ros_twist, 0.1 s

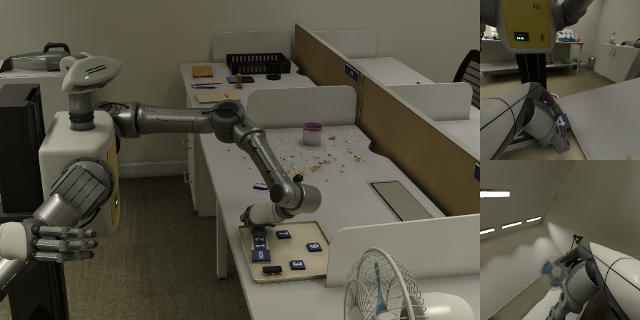R 110 -597 355, 95 26 -18, 31 -90 31, 104, tips 9 -10 133, 25 112 135, 7 113 135, -11 113 131. L 539 10 22, 4 60 -80, 100 -9 -1, 13, tips 16 -32 123, 18 -73 124, 7 -48 73, -11 -45 65. Base. Camera 266 -1634 920, 12 92 -38, 99 -13 1

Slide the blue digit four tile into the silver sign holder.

right_twist: {linear: {x: 0.000, y: 0.000, z: 0.000}, angular: {x: 0.00, y: 0.00, z: 0.00}}
right_gripper: {position: 0.104}
right_thumb: {thumb_x: 0.000, thumb_y: 0.000, thumb_z: 0.000}
right_index: {index_x: 0.000, index_y: 0.000, index_z: 0.000}
right_middle: {middle_x: 0.000, middle_y: 0.000, middle_z: 0.000}
right_ring: {ring_x: 0.000, ring_y: 0.000, ring_z: 0.000}
left_twist: {linear: {x: -0.008, y: -0.030, z: -0.008}, angular: {x: -0.21, y: 0.01, z: 0.00}}
left_gripper: {position: 0.000}
left_thumb: {thumb_x: 0.000, thumb_y: 0.000, thumb_z: 0.000}
left_index: {index_x: 0.000, index_y: 0.000, index_z: 0.000}
left_middle: {middle_x: 0.000, middle_y: 0.000, middle_z: 0.000}
left_ring: {ring_x: 0.000, ring_y: 0.000, ring_z: 0.000}
cmd_vel: {linear: {x: 0.000, y: 0.000}, angular: {z: 0.00}}
